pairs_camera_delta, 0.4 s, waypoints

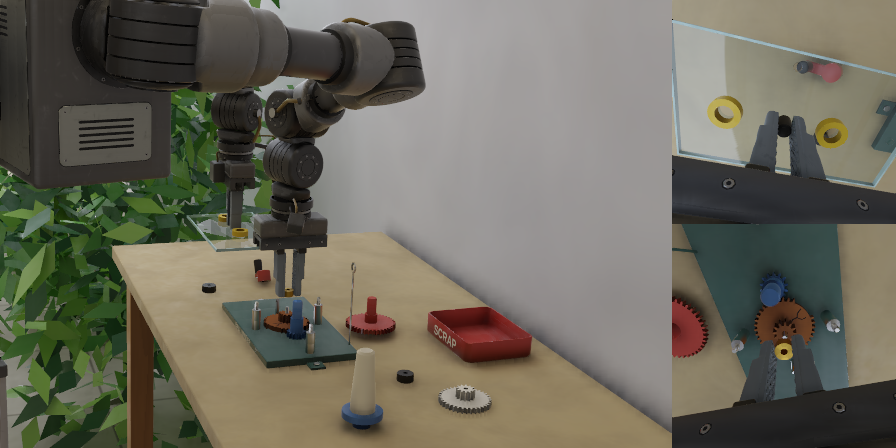R -77 104 1701, -5 96 26, -94 5 -35, 17. L -192 -7 1966, -5 96 26, 34 26 -90, 13. Base. Camera 627, 5 -96 -26

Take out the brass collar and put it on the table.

R: position x=+4 y=-6 z=-65 rotation rx=-0.1 ry=+0.0 rz=+0.1 grip=-17 | L: position x=+0 y=-1 z=+0 rotation rx=+0.0 ry=+0.0 rz=-0.1 grip=-13 | base forward=+0 left=+0 turn_left=+0.0
